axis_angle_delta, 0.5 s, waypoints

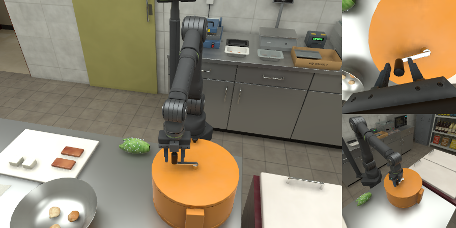R 348 -325 224, 0 0 -100, 56 83 0, 48. Camera 924 -699 951, -68 42 -60, 53 85 0

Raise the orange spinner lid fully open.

position: -0.2 0.3 4.6; rotation: -0.03 -0.01 1.00 32.3
